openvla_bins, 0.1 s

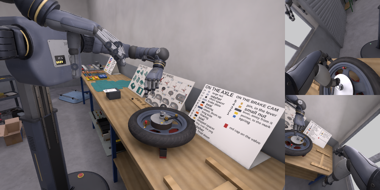R -110 -70 380, 23 89 39, 93 -32 18, 96, tips 15 -11 124, 21 103 125, 4 105 126, -13 105 122, -28 103 103. L 39 -9 805, -4 95 30, 46 -25 85, 40, tips 15 -9 124, 15 -84 126, 6 -43 74, -10 -40 66, -22 -40 59. Base. Camera 523, 2 -94 -34

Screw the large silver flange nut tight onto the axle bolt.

done
